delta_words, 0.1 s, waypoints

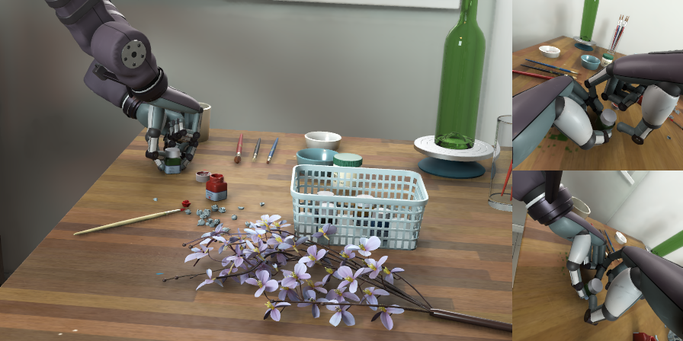R -134 445 1480, 6 100 6, 68 -8 72, 19, tips 16 17 123, 19 66 122, 7 35 68, -9 34 60, -22 33 54. L -126 458 1490, 20 63 -75, -97 0 -26, 15, tips 15 -13 139, 15 -47 141, 7 -37 66, -9 -36 58, -23 -36 52. Camera 473, 1 30 95, 100 -4 0

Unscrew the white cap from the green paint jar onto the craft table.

R down 1 away 1 tipaway 0 open 1t500501500i500501500m500500500r500500500l500500500 L right 1 down 1 near 1 tipaway 0 close 15t504467492i506530483m500501501r500500500l500500500
